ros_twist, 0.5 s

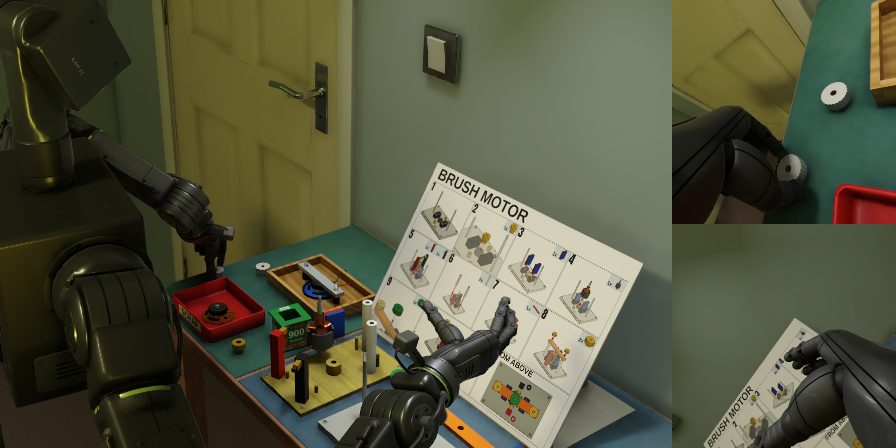R 505 -220 250, 42 89 16, 90 -43 1, 81, tips 13 -10 103, 18 89 104, 3 90 105, -11 90 102, -24 88 86. L 383 401 16, 0 0 -100, -65 -76 0, 10, tips 13 -24 104, 12 -56 105, 6 -37 53, -8 -35 48, -18 -34 44. Base. Camera -99 -1059 884, 40 80 -45, 90 -45 0

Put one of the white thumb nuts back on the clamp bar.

right_twist: {linear: {x: 0.000, y: 0.000, z: 0.000}, angular: {x: 0.00, y: 0.00, z: 0.00}}
right_gripper: {position: 0.081}
right_thumb: {thumb_x: 0.000, thumb_y: 0.000, thumb_z: 0.000}
right_index: {index_x: 0.000, index_y: 0.000, index_z: 0.000}
right_middle: {middle_x: 0.000, middle_y: 0.000, middle_z: 0.000}
right_ring: {ring_x: 0.000, ring_y: 0.000, ring_z: 0.000}
right_little: {little_x: 0.000, little_y: 0.000, little_z: 0.000}
left_twist: {linear: {x: 0.002, y: -0.001, z: 0.030}, angular: {x: -0.07, y: -0.08, z: 0.04}}
left_gripper: {position: 0.000}
left_thumb: {thumb_x: 0.000, thumb_y: 0.000, thumb_z: 0.000}
left_index: {index_x: 0.000, index_y: 0.000, index_z: 0.000}
left_middle: {middle_x: 0.000, middle_y: 0.000, middle_z: 0.000}
left_ring: {ring_x: 0.000, ring_y: 0.000, ring_z: 0.000}
left_little: {little_x: 0.000, little_y: 0.000, little_z: 0.000}
cmd_vel: {linear: {x: 0.000, y: 0.000}, angular: {z: 0.000}}
